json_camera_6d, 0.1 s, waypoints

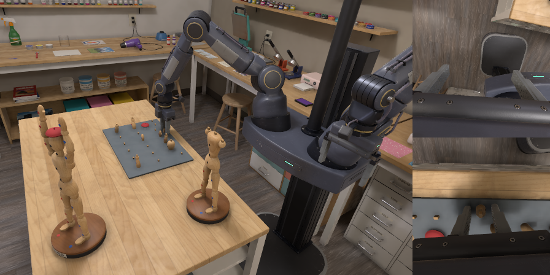R -199 -39 1353, -7 85 52, 60 45 -66, 35. L 368 85 760, -7 85 52, -60 -45 66, 110. Base. Camera 707, 7 -85 -52
{"right": {"position": [-0.199, -0.039, 1.353], "rotation": [0.793, -0.269, 0.546, 0.605, 0.450, -0.657], "gripper": 0.035}, "left": {"position": [0.368, 0.085, 0.760], "rotation": [-0.799, 0.265, -0.540, -0.597, -0.453, 0.662], "gripper": 0.110}, "base": [0.000, 0.000, 0.000]}

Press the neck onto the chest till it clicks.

{"right": {"position": [-0.199, -0.040, 1.354], "rotation": [0.793, -0.268, 0.547, 0.605, 0.451, -0.656], "gripper": 0.000}, "left": {"position": [0.368, 0.086, 0.760], "rotation": [-0.799, 0.264, -0.541, -0.597, -0.454, 0.661], "gripper": 0.110}, "base": [0.000, 0.000, 0.000]}
